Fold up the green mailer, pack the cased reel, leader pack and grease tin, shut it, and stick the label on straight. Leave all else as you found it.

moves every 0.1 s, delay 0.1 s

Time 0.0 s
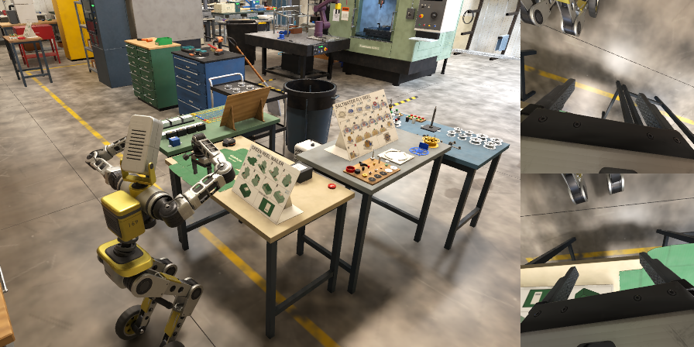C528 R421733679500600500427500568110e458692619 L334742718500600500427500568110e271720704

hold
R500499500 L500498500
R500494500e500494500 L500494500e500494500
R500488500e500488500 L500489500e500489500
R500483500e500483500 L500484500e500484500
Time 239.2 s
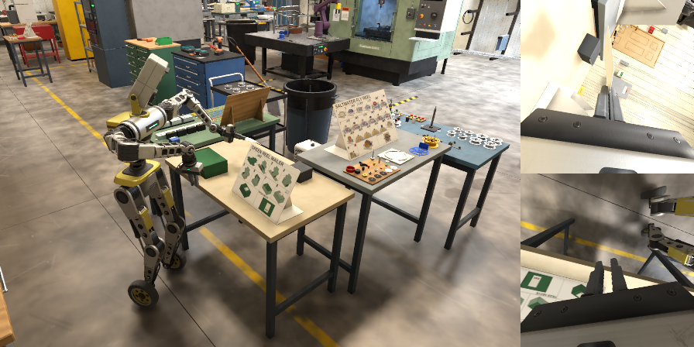C528 R417729653508599512405503531014e361655596 L474722789592517466523403513000e377669837

B484499575
R501500500 L499500500500499500500 B483499578
B483499581
B483498583
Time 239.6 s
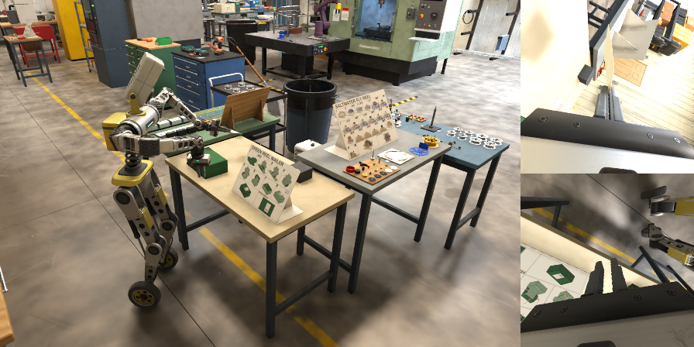C528 R422729676505599513401503509014e380655608 L447722821598517488519403518000e343669846

L500500500 B482498584
R499500500 L500500500 B482499583
B482499582
B483499581
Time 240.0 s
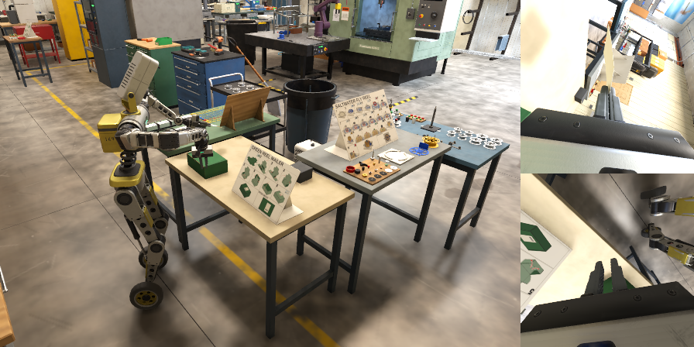C528 R421729702501599514401503485014e397655625 L409722848598517513514403522000e303669846

B483499578
B484499574
B485499570
B486499564
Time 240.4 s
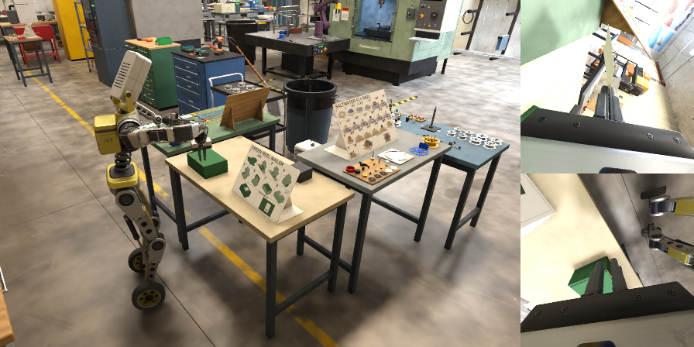C528 R415729724498599514407503463014e409655645 L370722865592517535509403525000e267669838

L501500500 B488499558
B489499551
L501500500 B491500544
R501500499 B492500536
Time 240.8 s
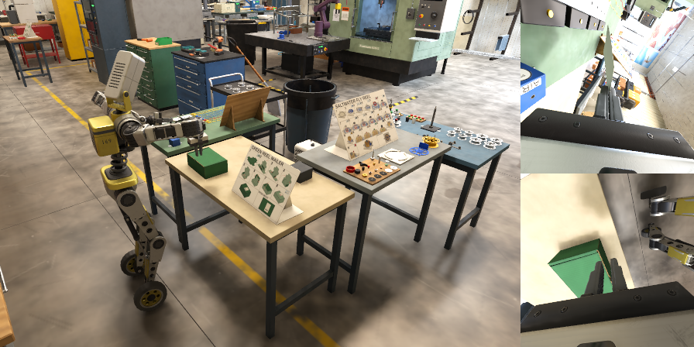C528 R407729740496599513415503448014e415655661 L340722871585517549504403526000e241669826

L501500500 B494500528
L502500500 B496500519
B498500510
L502500500
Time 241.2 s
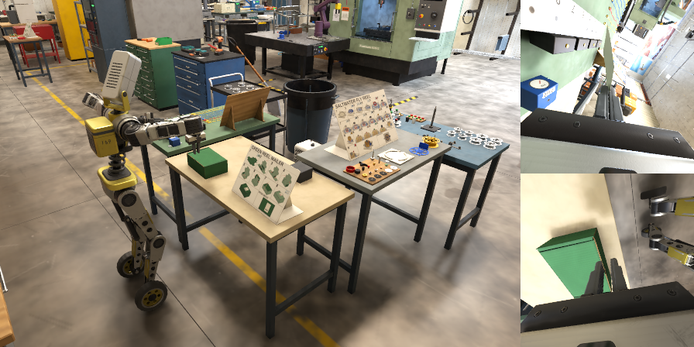C528 R403728746495599513419503441014e417655669 L327722872581517556502403526000e229669819

R500500499
hold
hold
L500500500500501500500
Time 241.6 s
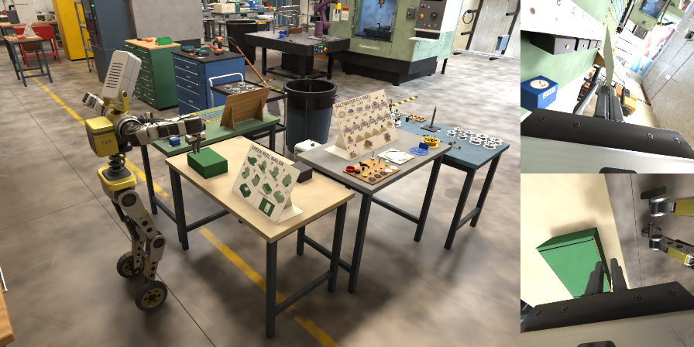C528 R403729746495599513419503441014e417655670 L327722872581517556502403526000e229670819

hold
L499500500
hold
hold
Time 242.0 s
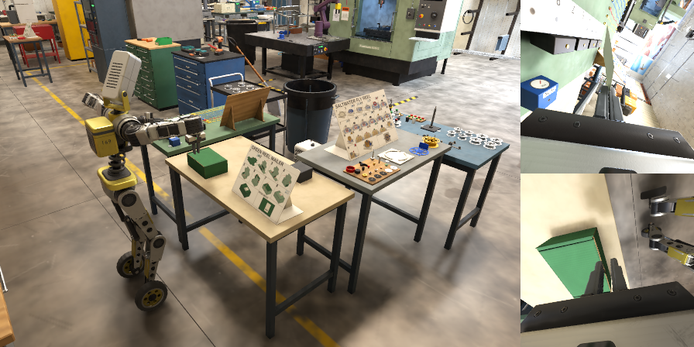C528 R403728746495599513419503441014e417655670 L327722871582517555503403526000e228670819

hold
R523505510 L516504479500505500500
R546510520 L533507458500511500500
R557512524500501500500 L541509448500513500500
R556512524e501511527 L540508448500513500500
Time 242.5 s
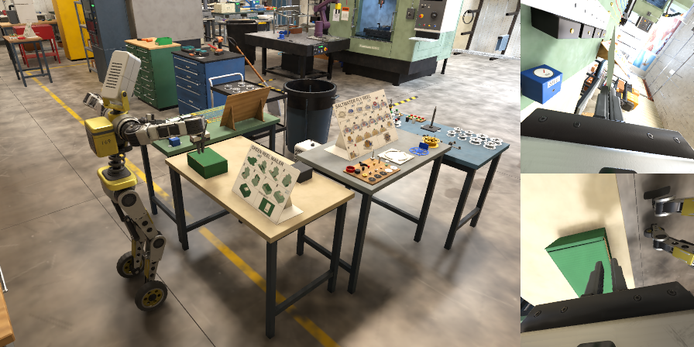C528 R412730750495599513419503441014e418658673 L333724863586517549505403526000e231670821

R556511524e500514533 L539509448500513500500
R552511523e498515535 L540509449500514500500
R533508515 L540509448500514500500
L539509448500513500500
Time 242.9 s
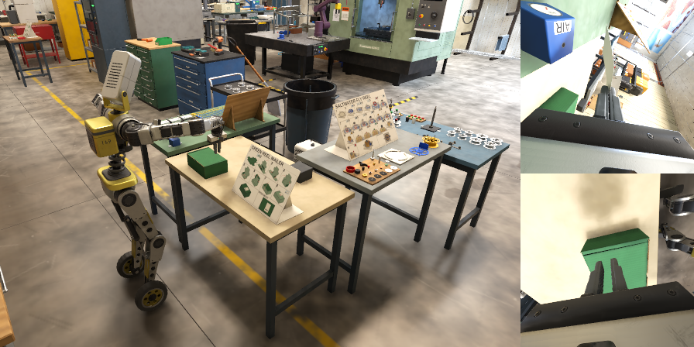C528 R435735760494599513419503442014e418664686 L351727841593517532509403524000e242675828

L538508448500513500500e542512515
R500500500 L539508449500513500500
R501501500500501500500 L540508450500513500500
L539509450500513500500
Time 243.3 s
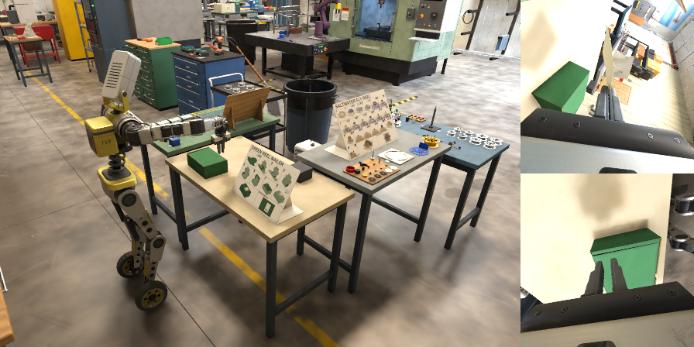C528 R438736762495599513419504442014e417664688 L368731820598517513514403522000e259681835

L538508449500513500500e549515502
L538508449500513500500e550513499
L538508450500513500500e550512495
L538509450499513500500e550513490
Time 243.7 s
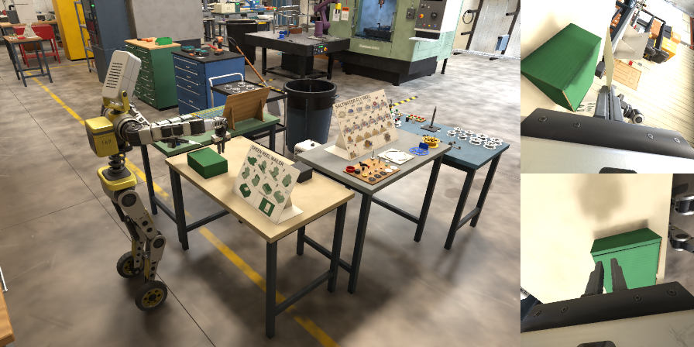C528 R439736762495599513418504443014e417665688 L385735798598516494517403519000e280688836

L538509450500513500500e550512486
R500500500 L536508453500512500500e545511484
L522504470500507500500
hold
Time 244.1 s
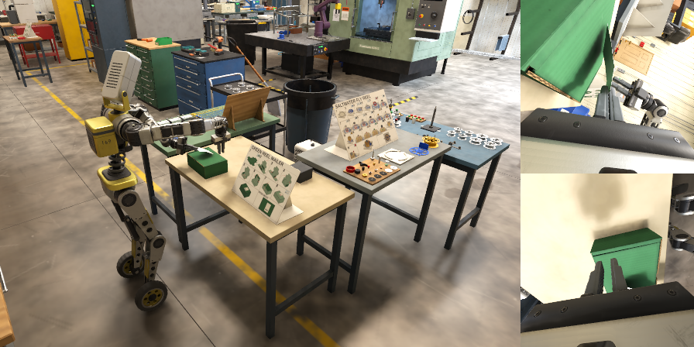C528 R439736762495599513418504443014e417665688 L402738778596516476520403515000e301693831

L499500501
hold
hold
R490503514498500499500 L499510501500501500500
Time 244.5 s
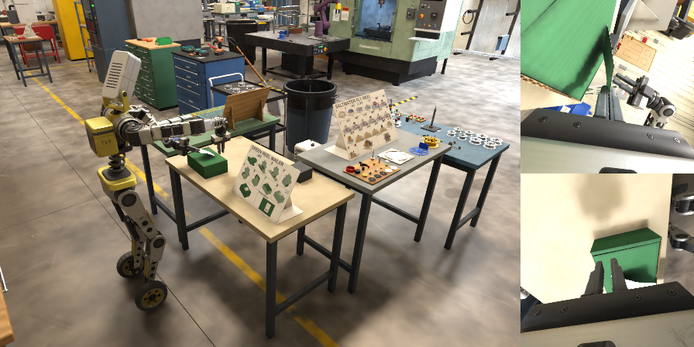C528 R438736762495599513418504443014e417665688 L403739775595516474521403515000e303694830

R480506529496500497500 L498519502500502500500
R474508537495499497500 L498521502
R475508535496500497500 L499515501
R475507534496500497500e484503540 L500508499
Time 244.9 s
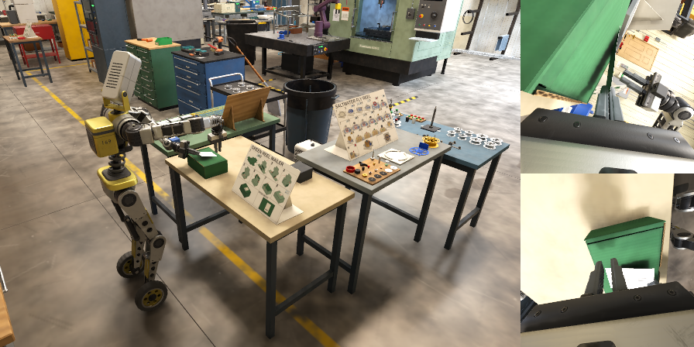C528 R432738771498600509419503442014e415666699 L403745776595516472521403515000e302698829

R476509533496500497500e481504540
R480518527497500497500e482509534
R487528519498500498500
R494527509499500499500
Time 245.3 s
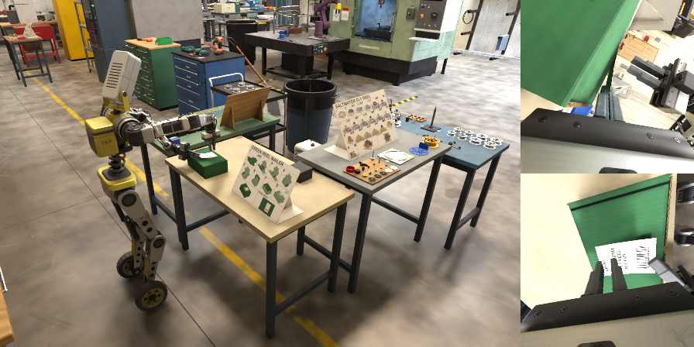C528 R421743785502600503419503442014e407668715 L403747775595516472521403515000e302700828

R498521503
R500511500
R500504500
hold
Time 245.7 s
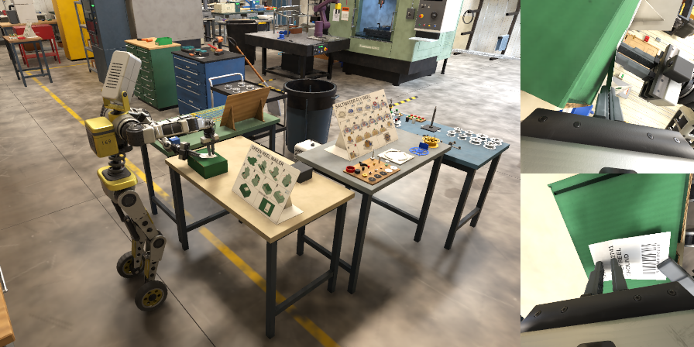C528 R420751787503600502419504442014e404674719 L403747775595516473521403515000e302699828

hold
L500500500500500500513
hold
hold
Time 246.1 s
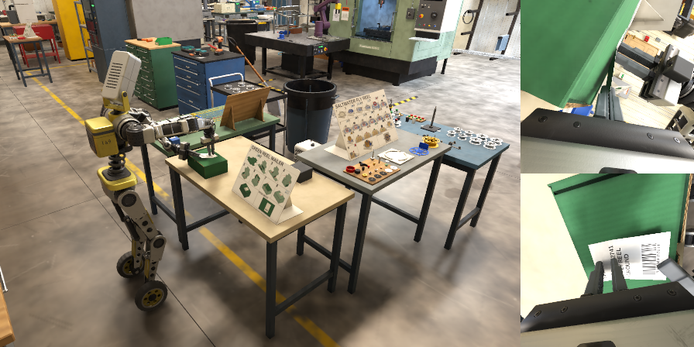C528 R420751787503600502419503442014e404674719 L403747775595516473521403515002e302699828

hold
hold
hold
L500499500
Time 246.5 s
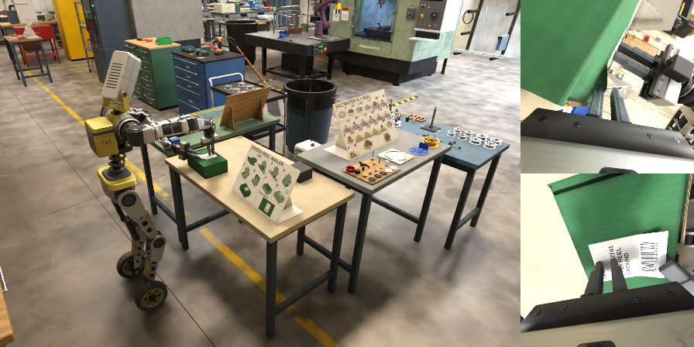C528 R420751787503600502419504442014e404674719 L403747775595516473521403515014e302699828

L501497500
R500498500 L493493503
R499490499 L478491508e482488511
R492487494 L468488511e472485514
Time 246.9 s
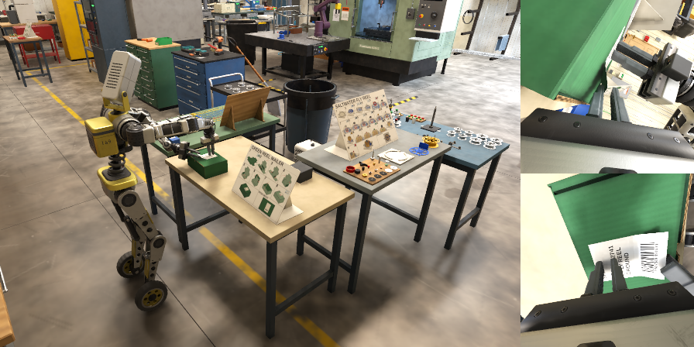C528 R420751787503600502419503442014e404674719 L402745775595516473521403515014e301699829

R479491486 L466483510
R477503483 L468480509
R486514490 L469479509
R495516497 L476484507
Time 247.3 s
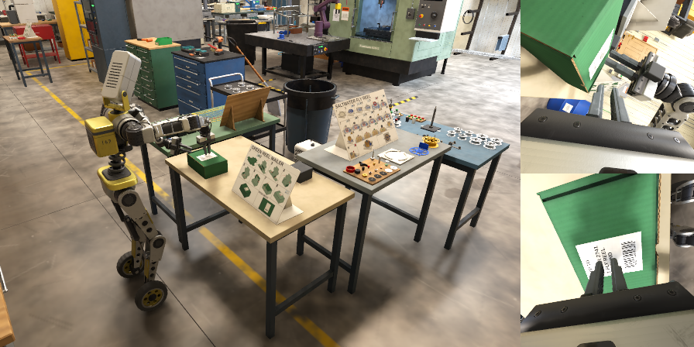C528 R413748782503600502419504442014e408669713 L388738780595516473521403515014e288692834

R499509500 L489492504
R500498500
R499489499
R492485494e503484495
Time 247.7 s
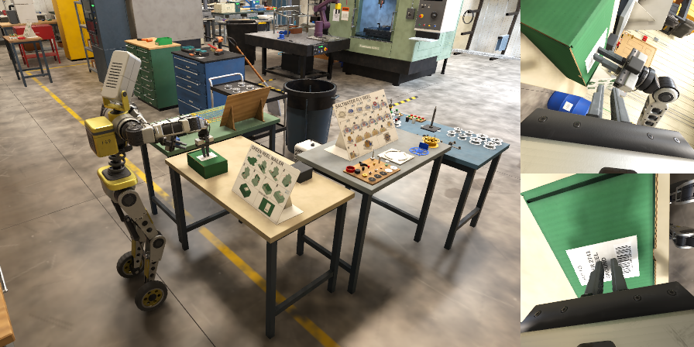C528 R412752781503600502419504442014e408671713 L382734781595516473521403515014e281689836

R479490486e506484488
R477503484e505493491
R487515490 L500500500
R496517497
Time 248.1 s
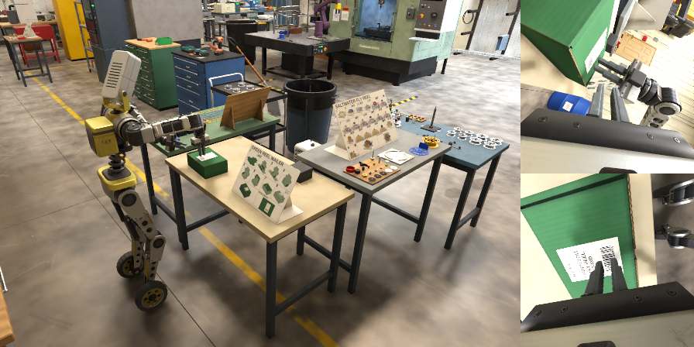C528 R405748777503600502419504442014e410665709 L382734781595516473521403515014e281689836

R499509500
R499497500
R500487500
R501483500
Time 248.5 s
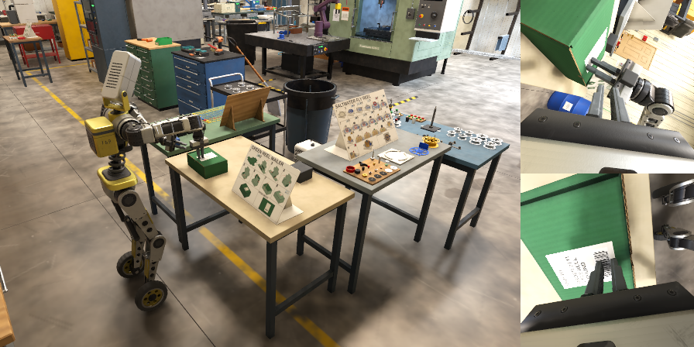C528 R404752776503600502419504442014e410667709 L382734781595516473521403515014e281689836

R500490500
hold
hold
hold
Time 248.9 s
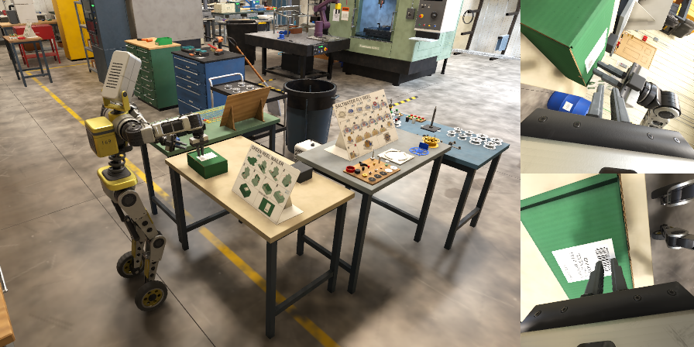C528 R404748776503600502419504442014e410665708 L382734782595516473521403515014e281689836

hold
R501480497500500500540 L494493509500500500540
R504461493500500500540 L488486518500500500540e477485504
R509457482500500500540 L484482522500500500540e471482503
R514467470500500500521 L486483520500500500519
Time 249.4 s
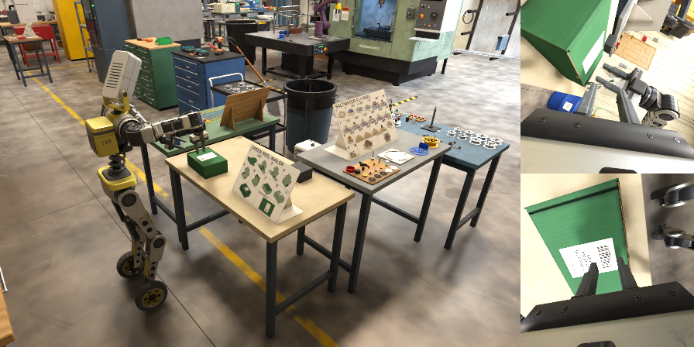C528 R405740774503600502419504442049e411661705 L379731785595516473521403515051e276686836

R518474463e509482461 L492489513
R519476462e506483461
R519476461
R520477461
